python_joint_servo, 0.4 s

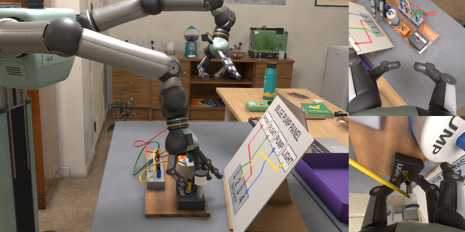R joints 99 28 -119 67 -65 -4 87, 713 -312 68, 28 -22 -93, 71 70 5, 5, tips 0 -13 143, 23 78 145, 0 9 146, -23 87 142. L joints 113 13 -120 47 -68 61 102, 683 85 284, -8 -52 -85, -86 46 -20, 26, tips 0 23 128, 23 -103 129, 0 -21 131, -23 -101 131. Torso joints 696. Base. Camera 954 -1316 551, -26 92 -28, 96 28 3
right.servo_j([1.729, 0.487, -2.082, 1.175, -1.142, -0.064, 1.515])
right.gripper.move(0.005)
right.move_thumb(0.000, -0.013, 0.143)
right.move_index(0.023, 0.078, 0.145)
right.move_middle(0.000, 0.009, 0.146)
right.move_ring(-0.023, 0.087, 0.142)
left.servo_j([1.974, 0.231, -2.088, 0.812, -1.193, 1.065, 1.779])
left.gripper.move(0.026)
left.move_thumb(0.000, 0.023, 0.128)
left.move_index(0.023, -0.103, 0.129)
left.move_middle(0.000, -0.021, 0.131)
left.move_ring(-0.023, -0.101, 0.131)
torso.move(0.696)
base.move(0.000, 0.000, 0.000)

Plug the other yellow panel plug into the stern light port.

right.servo_j([1.727, 0.488, -2.078, 1.177, -1.144, -0.069, 1.516])
right.gripper.move(0.000)
right.move_thumb(0.000, 0.016, 0.127)
right.move_middle(0.000, -0.034, 0.113)
right.move_ring(-0.023, 0.089, 0.140)
left.servo_j([1.975, 0.227, -2.093, 0.807, -1.191, 1.071, 1.779])
left.gripper.move(0.027)
left.move_thumb(0.000, 0.023, 0.129)
left.move_index(0.023, -0.102, 0.130)
left.move_ring(-0.023, -0.104, 0.128)
